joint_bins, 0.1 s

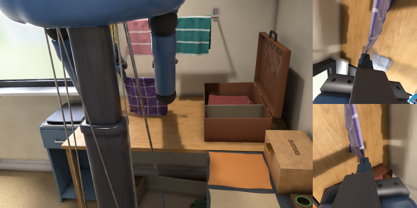R joints -13 13 118 -1 -105 -80, 549 -109 1049, 43 9 -90, 90 2 44, 2. L joints -12 12 119 -1 -105 -79, 546 122 1047, 43 -8 -90, -90 0 -43, 2. Torso joints 749. Base. Camera -981 -388 1516, 90 19 -38, 17 -98 -8

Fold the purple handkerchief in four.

128 128 128 128 127 128 2 128 128 128 128 128 128 1 128 128 128 128
